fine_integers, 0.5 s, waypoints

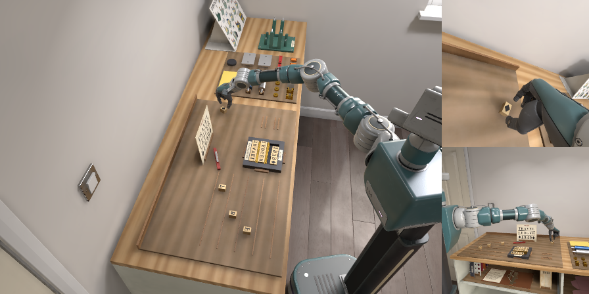R 453 -752 921, 0 1 -100, 62 -78 -1, 23, tips 15 20 124, 15 73 126, 6 44 74, -10 40 66, -21 39 59. Base. Camera 623 488 2030, -8 -65 -75, -99 14 -2
45285,-75198,92068,-29589,-10377,31,2291,1465,2049,12439,1474,7326,12553,615,4354,7398,-962,4018,6589,-2113,3911,5939,0,0,0

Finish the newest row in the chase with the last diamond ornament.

45650,-74873,89947,-29646,-10251,74,1753,1465,2499,12439,1474,6826,12553,608,4350,7321,-969,4008,6539,-2091,3904,5942,5,8,1
